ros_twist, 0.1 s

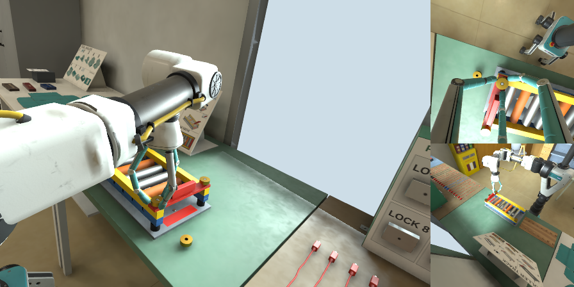R 427 -393 92, 0 0 -100, 5 100 0, 34, tips 0 -21 198, 20 10 199, -22 14 199. Base. Camera 195 -814 453, 62 68 -38, 77 -61 16

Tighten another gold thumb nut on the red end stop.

twist: {linear: {x: 0.000, y: -0.001, z: 0.015}, angular: {x: 0.00, y: 0.00, z: 0.00}}
gripper: {position: 0.034}
thumb: {thumb_x: 0.000, thumb_y: 0.000, thumb_z: 0.000}
index: {index_x: 0.000, index_y: 0.000, index_z: 0.000}
middle: {middle_x: -0.010, middle_y: -0.005, middle_z: 0.003}
cmd_vel: {linear: {x: 0.000, y: 0.000}, angular: {z: 0.00}}
